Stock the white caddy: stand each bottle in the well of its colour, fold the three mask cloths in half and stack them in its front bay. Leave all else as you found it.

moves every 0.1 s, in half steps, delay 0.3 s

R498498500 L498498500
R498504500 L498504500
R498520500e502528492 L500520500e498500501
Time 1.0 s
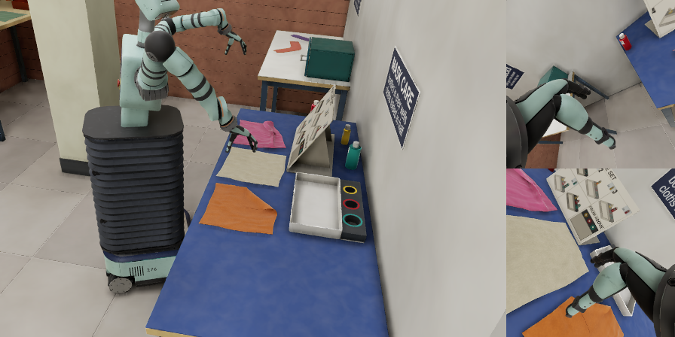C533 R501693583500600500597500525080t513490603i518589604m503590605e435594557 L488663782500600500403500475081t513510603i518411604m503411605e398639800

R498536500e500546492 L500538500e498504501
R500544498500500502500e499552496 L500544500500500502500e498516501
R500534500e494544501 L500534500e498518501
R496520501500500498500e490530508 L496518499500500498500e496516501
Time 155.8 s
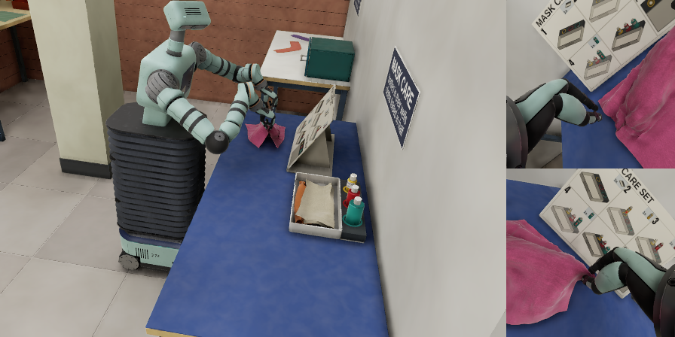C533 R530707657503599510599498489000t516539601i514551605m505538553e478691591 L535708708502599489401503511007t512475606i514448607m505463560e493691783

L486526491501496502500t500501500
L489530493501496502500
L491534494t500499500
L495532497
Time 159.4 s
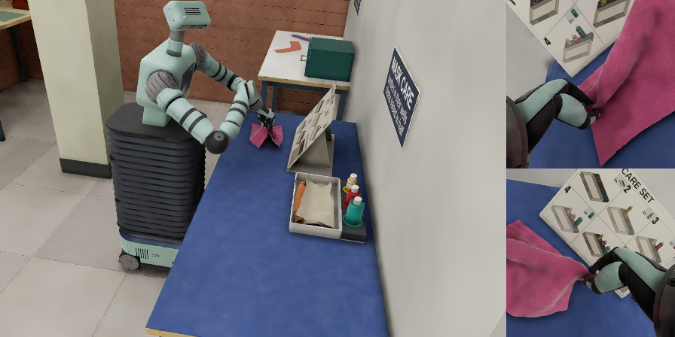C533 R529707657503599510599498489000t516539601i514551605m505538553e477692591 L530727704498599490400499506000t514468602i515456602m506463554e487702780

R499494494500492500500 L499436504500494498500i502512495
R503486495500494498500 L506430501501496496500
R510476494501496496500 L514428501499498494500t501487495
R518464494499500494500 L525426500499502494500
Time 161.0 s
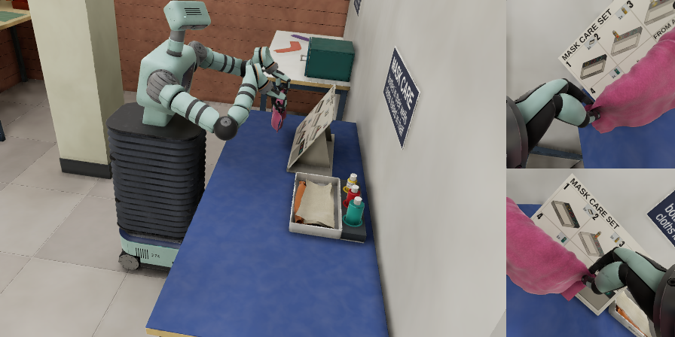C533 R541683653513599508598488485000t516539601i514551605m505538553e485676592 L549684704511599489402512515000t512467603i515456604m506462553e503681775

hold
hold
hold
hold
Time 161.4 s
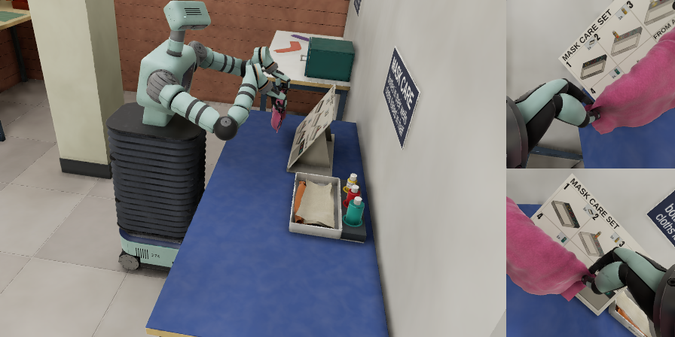C533 R541684653513599508598488485000t516539601i514551605m505538553e485676592 L548684704511599489402512514000t512467603i515456604m506462553e503680775

hold
hold
hold
hold
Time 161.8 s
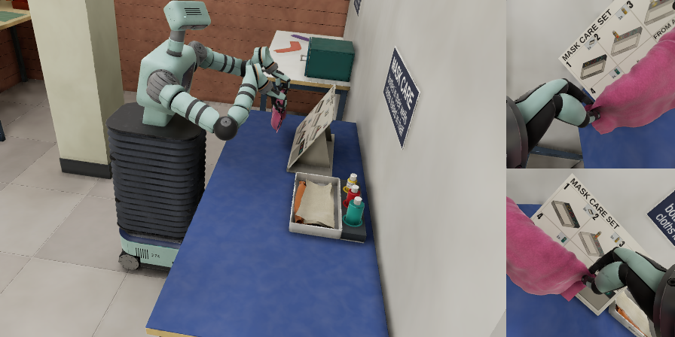C533 R541684653513599508598488485000t516539601i514551605m505538553e485676592 L548684704511599489402512514000t512467603i515456604m506462553e503681775

B500498500
B500491500
B500482500
B500473500
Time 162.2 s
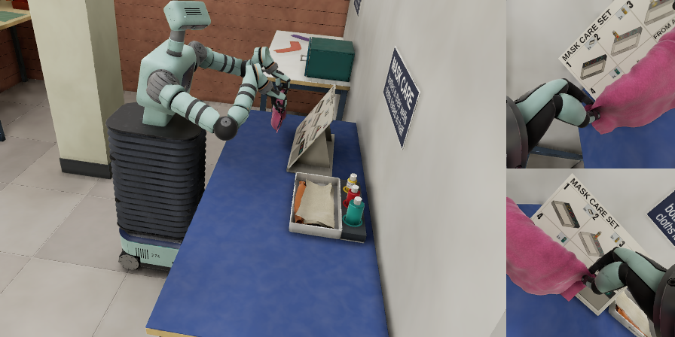C533 R541684653513599508598488485000t516539601i514551605m505538553e485676592 L548684704511599489402512514000t512467603i515456604m506462553e503681775

B500465500
B500457501
B500450501
B500445500
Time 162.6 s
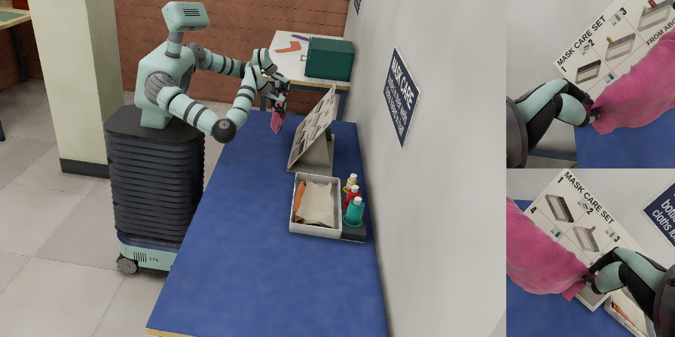C533 R539684645513599507598488485000t516539601i514551605m505538553e484677584 L547684695511599488402512514000t512467603i515456604m506462553e502680767

B500440500
B500436500
B500434500
B500432500
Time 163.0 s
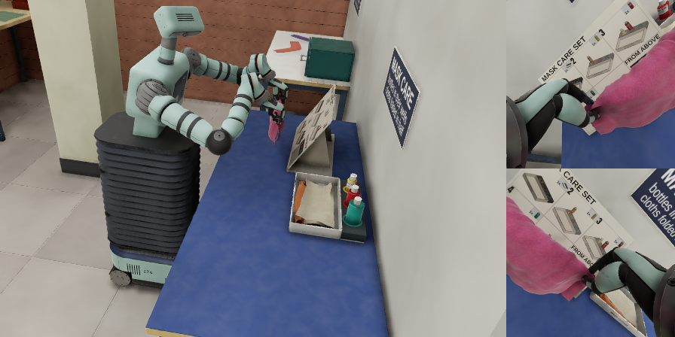C533 R536684622513599508598488485000t516539601i514551605m505538553e481677564 L544684673511599488402512514000t512467603i515456604m506462553e499680746

B500432501
B500433501
B500435500
B500439500
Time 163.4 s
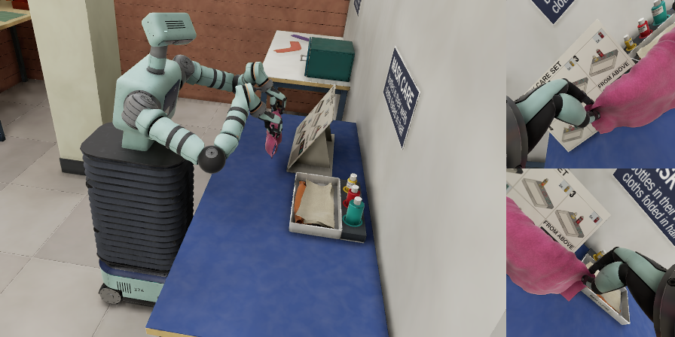C533 R532684593513599508598488486000t516539601i514551605m505538553e477676535 L539684643511599489402512514000t512467603i515456604m506462553e494681718

B501443500
B501448500
B500455501
B500463501
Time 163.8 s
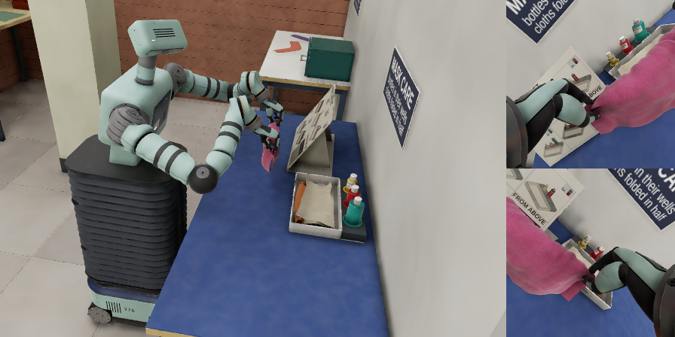C533 R528684564513599508598488486000t516539601i514551605m505538553e473676506 L535684615511599489402512514000t512467603i515456604m506462553e490681689

B500471500
B500479500
B500487500
hold
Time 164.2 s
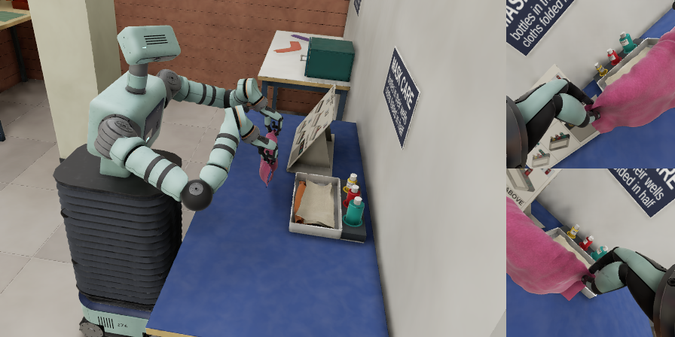C533 R525684545513599508598488486000t516539601i514551605m505538553e470676486 L532684596511599489402512514000t512467603i515456604m506462553e487681669

hold
hold
hold
hold
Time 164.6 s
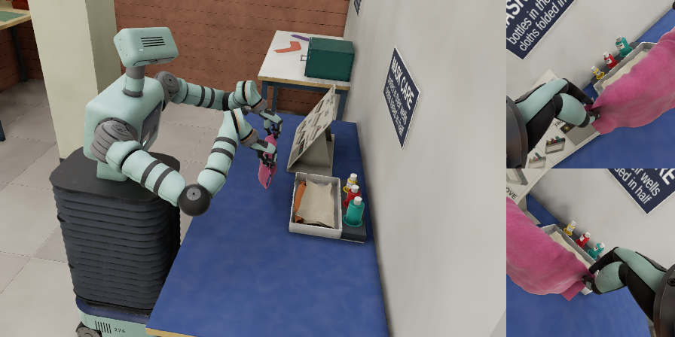C533 R524684541513599508598488486000t516539601i514551605m505538553e469676480 L532684592511599489402512514000t512467603i515456604m506462553e486681663

hold
hold
hold
hold
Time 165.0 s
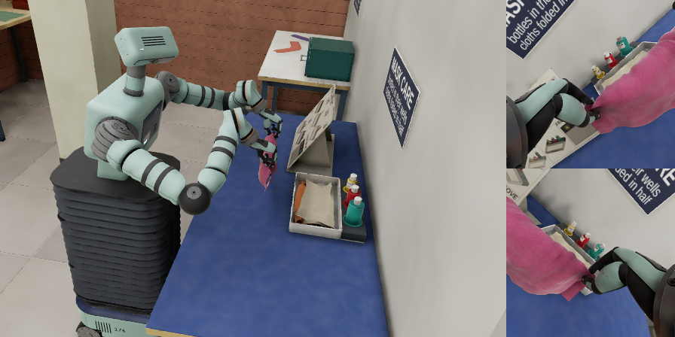C533 R525684542513599508598488486000t516539601i514551605m505538553e469676480 L532684592511599489402512514000t512467603i515456604m506462553e486681663

R505498495 L505498495
R515498489 L515498489
R532502479 L532500479
R546504470 L548502470500500500500
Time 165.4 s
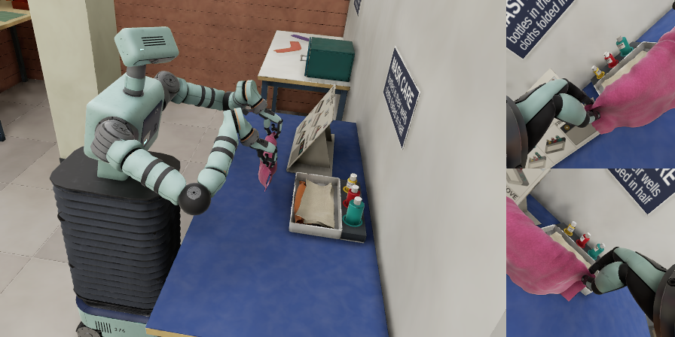C533 R525684542513599508598488486000t516539601i514551605m505538553e469676480 L532684592511599489402512514000t512467603i515456604m506462553e486681663

R560506461500502500500 L562506461500502502500
R572508457501502502500 L572508455500502502500
R572514457 L574514455500500502500
R565522460500500500500 L569522460500500502500
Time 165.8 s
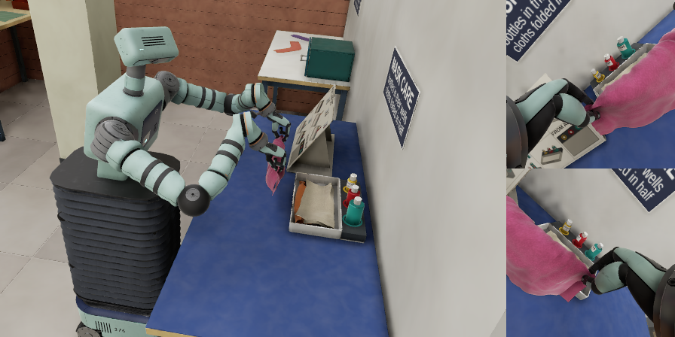C533 R533685536512599508598489486000t516539601i514551605m505538553e469677480 L541685587510599489402511514000t512467603i515456604m506462553e489681657

R554532469500500502500 L556534470500502502500
R546542480501502504500 L544542477500502502500
R538548486501502504500 L538548486501500504500
R535552492501500504500 L537552492501498506500
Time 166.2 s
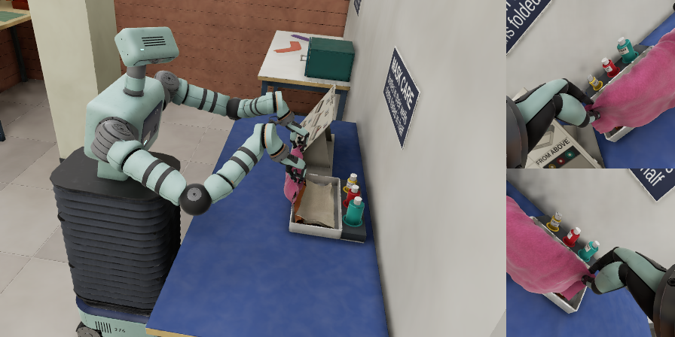C533 R549690527510599508599492485000t516539601i514551605m505538553e469677481 L557690578506599489401508515000t512467603i515456604m506462553e493679644

R538552494501500504500 L541552493
R543548493 L545550494500500502500
R546544494 L546544494500500498500
R546540494499500494500 L545540494500500492500
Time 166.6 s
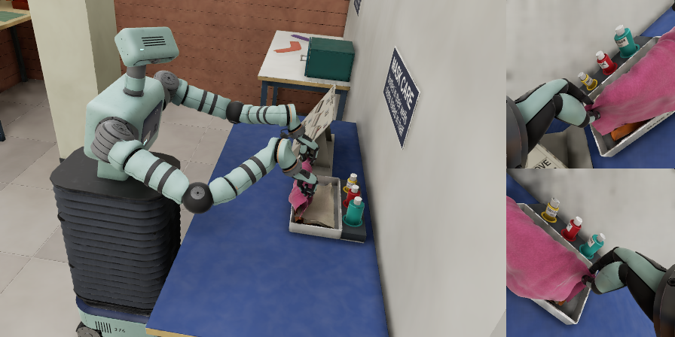C533 R558701524505599509599496485000t516539601i514550605m505538553e471679485 L566701575502599490401503515000t512467603i515456604m506462553e494680636

R545536494497500485500 L545536494497500485500
R542532495496500481500 L542534495496500483500
R536528496496500481500 L536532496496500481500
R530526497498500481500 L530528497497500479500
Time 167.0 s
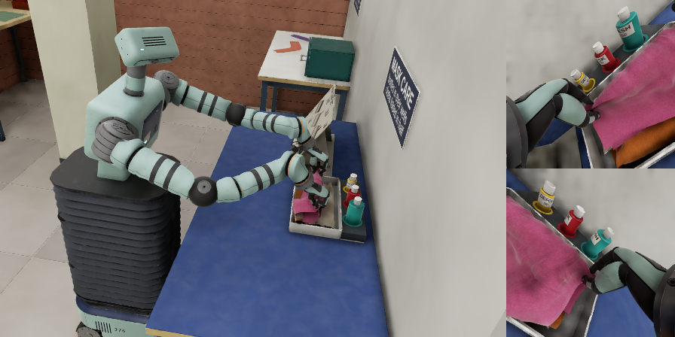C533 R569712522507599509599495484000t516539601i514550605m505538553e474679493 L577711573504599490401506515000t512467603i515456604m506462553e494679629

R521524497498500483500 L521524497498500483500
R513518499499500485500 L515518499499500487500
R506510499498500489500 L506510499498500491500
R500504500 L500504500
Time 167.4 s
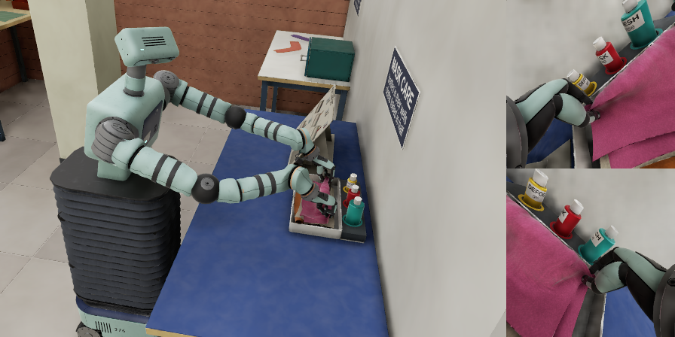C533 R578719521520598507597481485000t516539601i514550605m505538553e475680498 L586719572517598487403519515000t512467603i515456604m506462553e493679623

L496500501499500498500
L494496501500500498500
hold
R496496501
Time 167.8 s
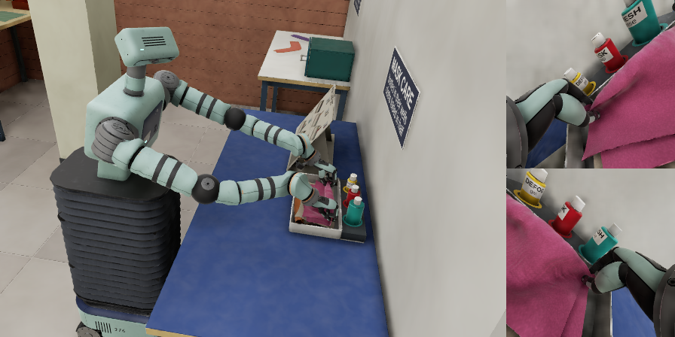C533 R580722521526596506596476485000t516539601i514550605m505538553e475681500 L588722571522597486404524515000t512467603i515456604m506462553e493680621

hold
hold
L493496503
R493496503 L493496504
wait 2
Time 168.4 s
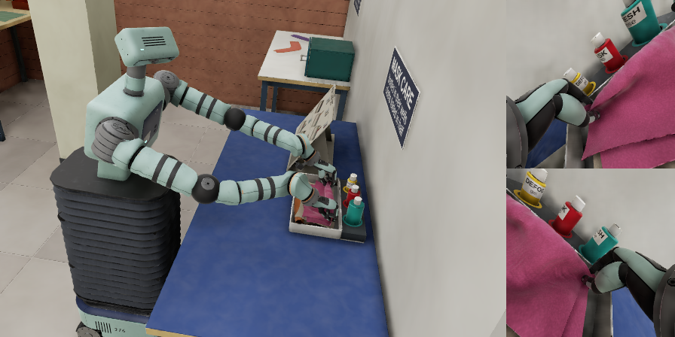C533 R580722521526596506596476485000t516539601i514550605m505538553e475681500 L588722571523596486404525515000t512467603i515456604m506462553e493680621

hold
Rt499504499i501488495 Lt502489496i500509496m500500501
Rt498497501i500494498m500499504 Lt502497499i499501499m500501504
Rt497488503i499501500m500499506 Lt501506501i498492501m500501507
Rt498486503i499504500m500499505 Lt502509501i499490501m500501508
Rt498486503i499506501 Lt502510501i499489501
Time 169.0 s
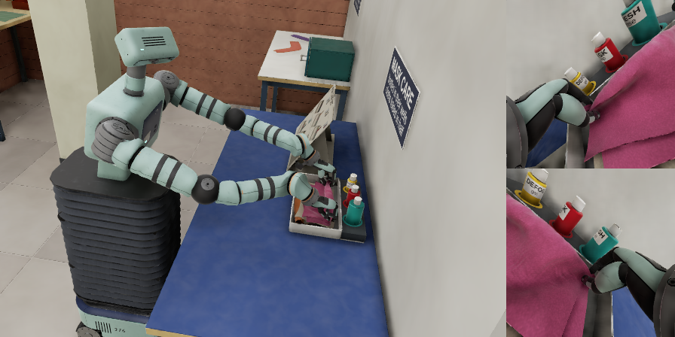C533 R580722521526596506596476485000t515539601i514550605m505538553e475681500 L588722571523596486404525515000t511467603i514456604m506462553e493681622

Rt499493501m500500502 Lt501506501i499494501
Ri500502500m500500502 Lt500502500
Li500500501m500500501
R494490501m500500502 L494492501i500501500
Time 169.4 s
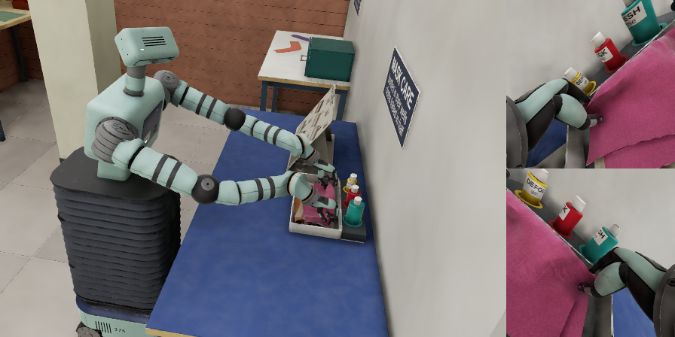C533 R580722521526596506596476485008t513525605i513554605m505537559e475681500 L588722571523596486404525515008t513476604i513446605m506464561e493681622

R494482501m500500502 L494484501
R490472500t500498500i499501500 L489470502t500502500i500499499
R483460502 L481458504
R470450503t500496500i500504500 L470452505t500504500i500496500
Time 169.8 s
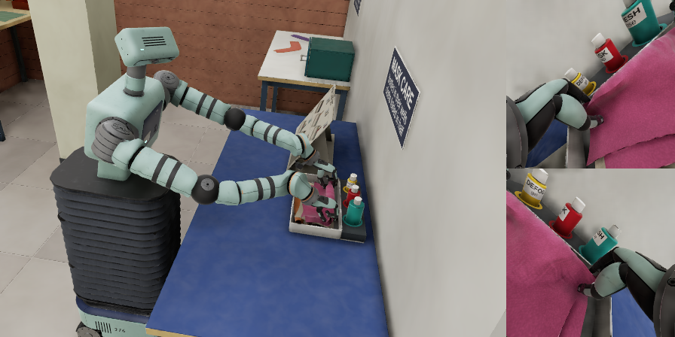C533 R580721521526596506596476485009t513524604i513555605m505536561e475681499 L588721571523596486404525515009t513476604i513445606m506464562e493681622

R457446507 L457446507
R449452507t500495500i500506500 L451450509t500505500i500494500
R449462507t500496500e485506466 L449460509t500504500e495508538
R457472507t500496500i500504500 L457470507t500504500i500496500
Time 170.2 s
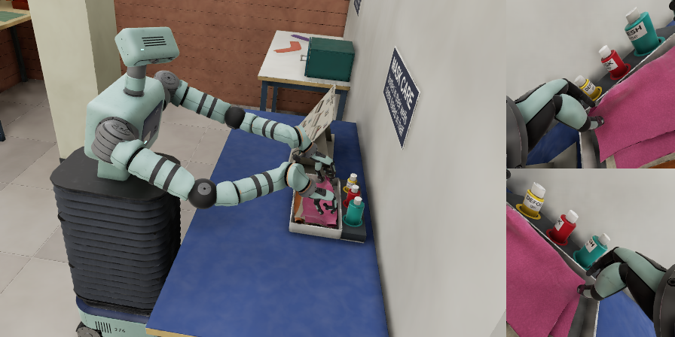C533 R575712522526596506596475485013t512521604i513557605m505536562e473682494 L583712572523596486404525515013t512479604i513443605m506463562e493682628

R470480505 L470482503
R483488504 L483488502
hold
hold
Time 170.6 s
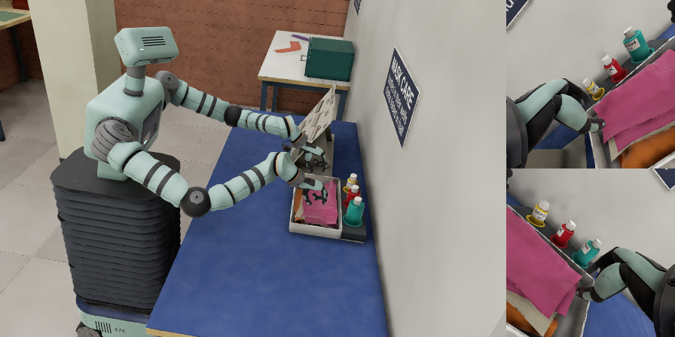C533 R566705523526596506596475485020t512517604i513562605m505536562e469684486 L574705574523596486404525515020t512483604i513438605m506463562e492684637

hold
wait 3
R498496500 L500498500
hold
L498496500
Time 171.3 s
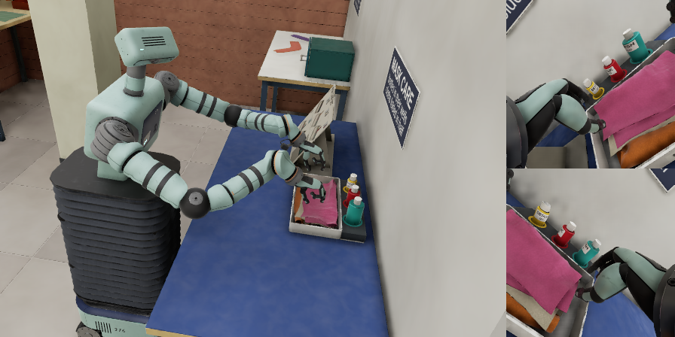C533 R565704523526596506596475485021t512516604i513563605m505536562e469684485 L572704574523596486404525515021t512484604i513437605m506463562e491685638

hold
R498496501
L496496501i500499500
R487492503 L487492501
R474488504t501498500i500501500 L474488504t501502500i500498500
R455480506 L455480508
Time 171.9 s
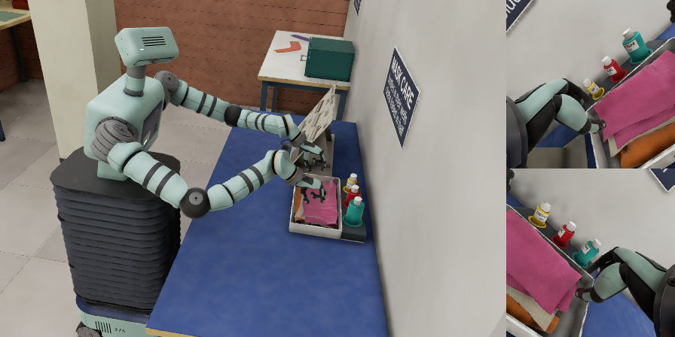C533 R565704523526596506596476485021t512516604i513563605m505536562e469684485 L573704574523596486404525515021t512484604i513437605m506463562e492685638

R438470510t500497500i500503500 L438470510t500503500i500498500
R424464511 L423464513i500498500
R415462513t500497500i500503500 L415462513t500503500i500498500
R419464512e483504476 L419464512i500498500
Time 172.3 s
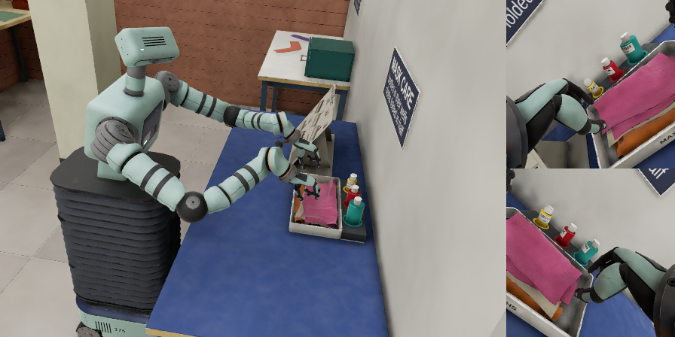C533 R558701524526596506596475485023t513515604i513564605m505536562e467685483 L566701575523596486404525515024t513485604i513435605m506463562e490686641

R429470512 L430470510
R449478509 L451478509
R470486505 L470484505e500496508
R485492501 L485490503
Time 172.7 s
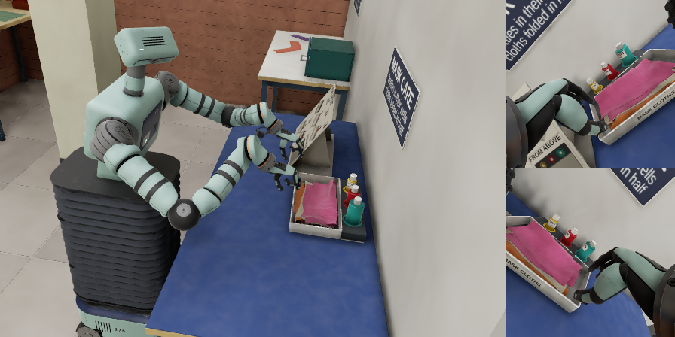C533 R541694527527596506596475485027t513512604i513567605m505536562e462688477 L549694577523596486404525515027t513488604i513433605m506463562e487690647

R494494501
hold
hold
hold
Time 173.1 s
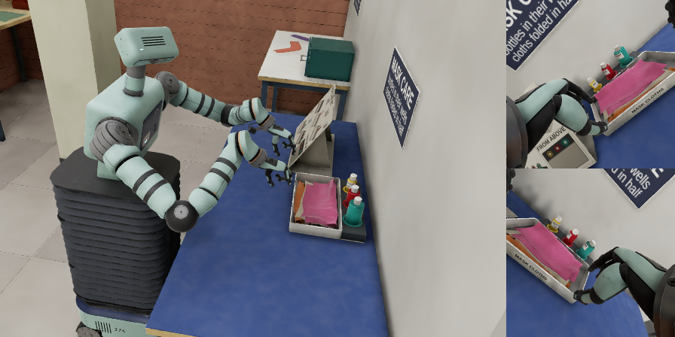C533 R535692528526596506596475485028t513511604i513567605m505536562e461688475 L543692578523596486404525515028t513488604i513433605m506463562e487691649

hold
hold
hold
hold
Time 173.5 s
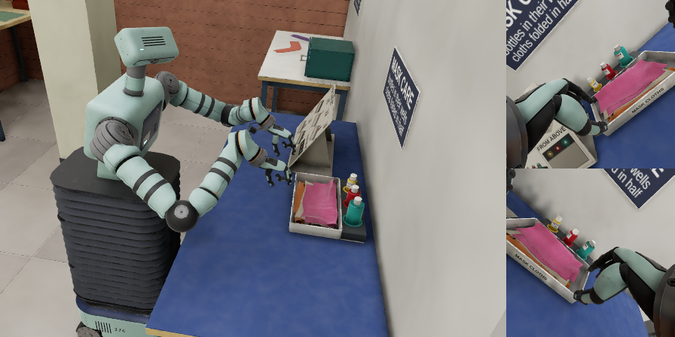C533 R535692528526596506596475485028t513511604i513567605m505536562e461688475 L543692578523596486404525515028t513488604i513433605m506463562e487690649

hold
hold
hold
hold
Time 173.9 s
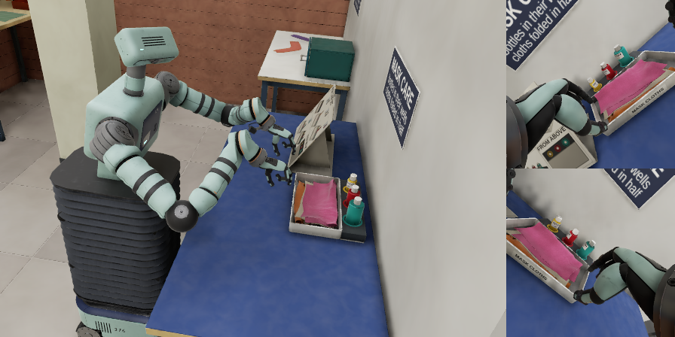C533 R535692528526596506596475485028t513511604i513567605m505536562e461688475 L543692578523596486404525515028t513488604i513433605m506463562e487690649

done
